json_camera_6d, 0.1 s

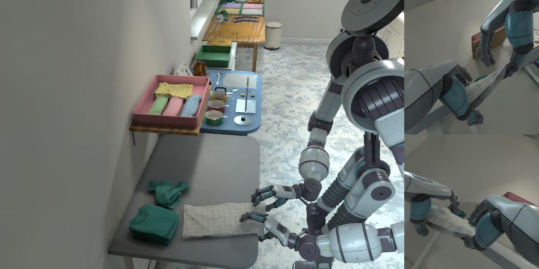R 260 323 1556, -78 57 25, -60 -60 -52, 44, tips 21 26 153, 30 90 154, 6 90 155. L 213 405 1488, -75 28 60, 51 82 26, 98, tips 21 1 153, 30 -117 154, 6 -118 154. Base. Camera 1892, -1 -83 -56
{"right": {"position": [0.260, 0.323, 1.556], "rotation": [0.149, 0.558, -0.816, -0.603, -0.603, -0.522], "gripper": 0.044, "thumb": [0.021, 0.026, 0.153], "index": [0.030, 0.090, 0.154], "middle": [0.006, 0.090, 0.155]}, "left": {"position": [0.213, 0.405, 1.488], "rotation": [0.425, -0.498, 0.756, 0.509, 0.822, 0.255], "gripper": 0.098, "thumb": [0.021, 0.001, 0.153], "index": [0.030, -0.117, 0.154], "middle": [0.006, -0.118, 0.154]}, "base": [0.000, 0.000, 0.000]}

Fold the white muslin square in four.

{"right": {"position": [0.260, 0.323, 1.556], "rotation": [0.149, 0.558, -0.816, -0.603, -0.603, -0.522], "gripper": 0.044, "thumb": [0.021, 0.026, 0.153], "index": [0.030, 0.090, 0.154], "middle": [0.006, 0.090, 0.155]}, "left": {"position": [0.211, 0.401, 1.484], "rotation": [0.425, -0.500, 0.755, 0.516, 0.818, 0.252], "gripper": 0.088, "thumb": [0.021, -0.004, 0.153], "index": [0.030, -0.112, 0.154], "middle": [0.006, -0.113, 0.154]}, "base": [0.000, 0.000, 0.000]}
